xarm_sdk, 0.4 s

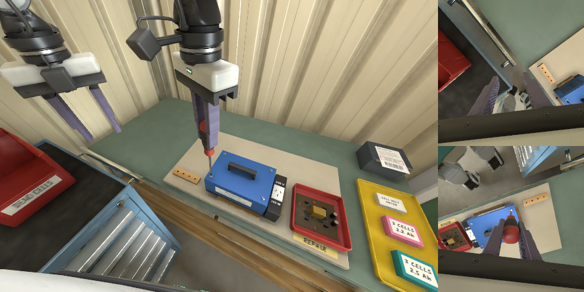R 403 74 267, 0 0 -100, 71 70 0, 29. L 400 350 256, 0 0 -100, 68 -74 0, 53. Base. Head 8 45. Camera 151 11 497, 70 10 -71, 14 -99 0
right.set_servo_cartesian([402.9, 73.6, 266.9, -179.8, 0.0, 134.7])
right.set_gripper_position(190)
left.set_servo_cartesian([400.1, 349.7, 256.3, 179.9, -0.1, 42.5])
left.set_gripper_position(355)
base.move(0.0, 0.0, 0.0)
head.move(7.9, 45.1)

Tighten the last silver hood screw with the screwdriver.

right.set_servo_cartesian([403.1, 71.7, 266.7, -179.8, 0.1, 188.3])
right.set_gripper_position(0)
left.set_servo_cartesian([399.8, 349.3, 256.2, 179.9, -0.1, 42.5])
